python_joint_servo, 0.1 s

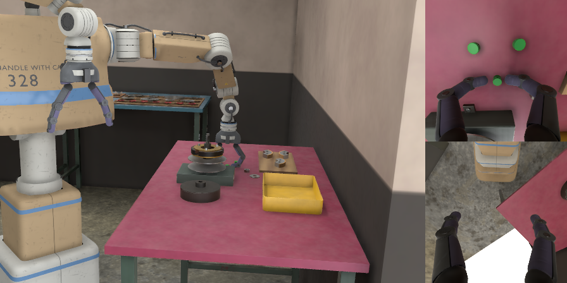R joints 127 -9 -98 98 -70 33 111, 284 7 280, 0 0 -100, 0 100 0, 126, tips 0 -74 146, 0 74 147. L joints 94 62 133 78 44 10 -10, 69 685 -1, 0 0 -100, 71 70 0, 28, tips 0 23 130, 0 -22 130. Torso joints 539. Base. Camera 1329 -482 513, -73 64 -23, 65 76 3
right.servo_j([2.218, -0.162, -1.715, 1.710, -1.216, 0.582, 1.932])
right.gripper.move(0.126)
right.move_thumb(0.000, -0.074, 0.146)
right.move_index(0.000, 0.074, 0.147)
left.servo_j([1.646, 1.089, 2.326, 1.363, 0.774, 0.175, -0.167])
left.gripper.move(0.028)
left.move_thumb(0.000, 0.023, 0.130)
left.move_index(0.000, -0.022, 0.130)
torso.move(0.539)
base.move(0.000, 0.000, 0.000)

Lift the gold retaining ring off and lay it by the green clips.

left.servo_j([1.708, 1.062, 2.227, 1.404, 0.819, 0.171, -0.166])
left.gripper.move(0.057)
left.move_thumb(0.000, 0.037, 0.138)
left.move_index(0.000, -0.042, 0.145)
